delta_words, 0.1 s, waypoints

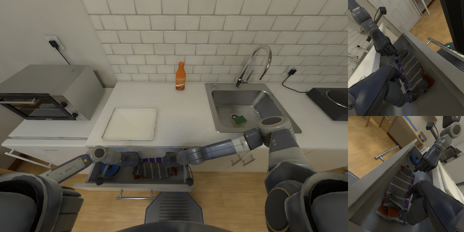R -19 708 196, -1 99 15, -100 -1 1, 22, tips 15 21 124, 15 73 125, 6 44 74, -10 40 66, -21 39 60. L -224 707 198, 1 99 15, -100 1 1, 12, tips 15 -28 124, 15 -67 125, 7 -43 74, -10 -41 66, -22 -39 59. Base. Head 0 52. Camera 1541, 0 78 62, 100 0 0

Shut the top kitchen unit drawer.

R left 1 up 9 away 1 tipaway 0 close 1t500500500i500500500m500500500r500500499l500500500 L right 3 up 9 tipright 1 close 1t500500500i500500500m500500500r500500500l501500499 B500500500 E501499
